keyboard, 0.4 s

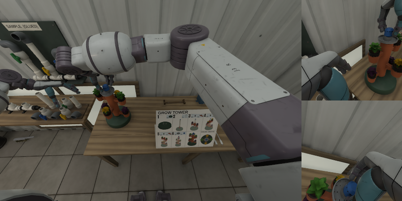R -288 416 486, 1 100 0, 39 0 92, 47, tips 21 24 153, 29 92 155, 6 92 155. L -560 502 460, 38 90 -20, -47 0 -88, 119, tips 22 14 152, 30 -130 154, 6 -130 154. Base. Camera 785, 0 75 66, 100 0 0

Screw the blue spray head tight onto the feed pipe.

R> s2 q46 x1
